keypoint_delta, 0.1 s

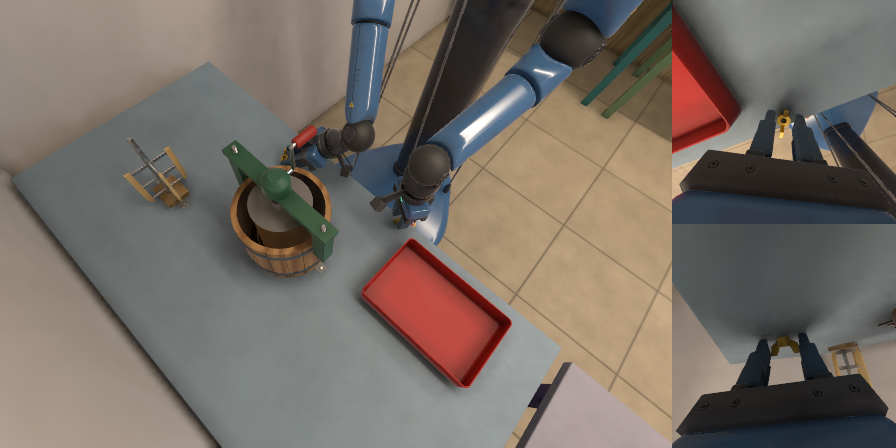R -88 718 523, -74 65 19, -24 0 -97, 41. L 195 711 345, 0 100 0, -20 0 98, 26. Base. Camera 739, 4 91 42, 100 -5 0

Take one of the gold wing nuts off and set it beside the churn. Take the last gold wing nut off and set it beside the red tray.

R500500500504501518495501481 L500500500500500500500500500 B500500500
